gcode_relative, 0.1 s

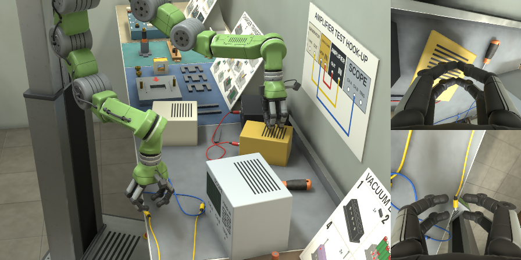R 358 -422 48, -4 -3 -100, -72 -69 5, 23, tips 18 -19 130, 18 20 130, -18 20 131, -18 -20 131. L 650 -4 125, 13 -27 -96, 42 -86 30, 0, tips 18 8 143, 18 -4 144, -18 -5 143, -18 7 143. Base. Camera 806 -1637 1014, -22 84 -49, 97 25 0

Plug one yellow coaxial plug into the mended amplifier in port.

T1 G91 G1 X-0.2 Y1.7 Z-11.9 A0.0 B0.0 C-0.5 S23.5
T2 G91 G1 X0.0 Y0.0 Z0.0 A0.0 B0.0 C0.0 S3.3
